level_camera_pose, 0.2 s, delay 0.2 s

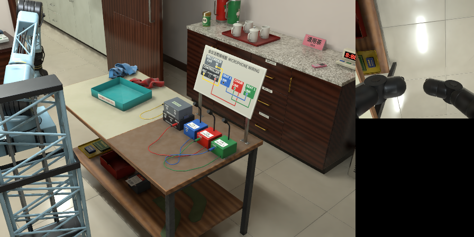R -842 1107 2175, -3 100 -1, -87 -3 -49, 21, tips 0 -23 158, 30 125 157, 0 21 160, -30 124 157. Base. Camera 1280, 0 51 86, 100 0 0
R290777794497600499413497451021t500500500i500500500m500500500r500500500 B500500500

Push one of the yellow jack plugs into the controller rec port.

Rt500499500m500501500r500499501 B574492366
